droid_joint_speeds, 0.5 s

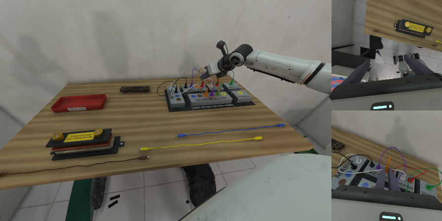R joints 101 80 -100 90 -109 47 24, 608 -548 127, 73 -14 -67, -13 -99 6, 11. L joints -19 136 36 92 134 -96 27, 411 326 287, 0 0 -100, 0 -100 0, 128. Torso joints 323. Base. Head -29 42. Camera 144 -40 439, 66 -36 -66, -48 -88 0

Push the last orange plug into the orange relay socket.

[-0.27, -0.18, -0.07, -0.22, -0.29, -0.43, 0.45, 1.00, 0.00, 0.00, 0.00, 0.00, 0.00, 0.00, 0.00, 0.00, 0.000, 0.000, 0.000, 0.000, 0.00, 0.00]
